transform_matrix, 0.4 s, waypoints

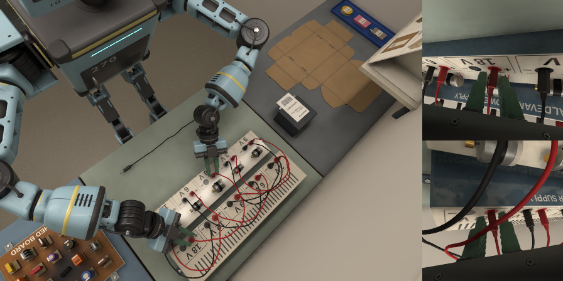R 705 -187 106, 64 37 -67, -51 86 0, 19. L 590 22 53, 64 -37 -67, 50 87 0, 19. Base. Camera 721 -186 923, -24 30 -92, 66 74 7
right matrix: -0.578 -0.508 0.639 0.705 -0.343 0.861 0.375 -0.187 -0.741 -0.003 -0.672 0.106; gripper: 0.019
left matrix: -0.581 0.498 0.644 0.590 0.335 0.867 -0.369 0.022 -0.742 0.002 -0.670 0.053; gripper: 0.019
base: 0.000 0.000 0.000

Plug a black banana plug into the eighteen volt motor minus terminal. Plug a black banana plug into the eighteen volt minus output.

right matrix: -0.606 -0.640 0.472 0.601 -0.606 0.756 0.246 -0.226 -0.515 -0.137 -0.846 0.183
left matrix: -0.611 0.636 0.472 0.531 0.599 0.761 -0.251 0.075 -0.519 0.130 -0.845 0.100
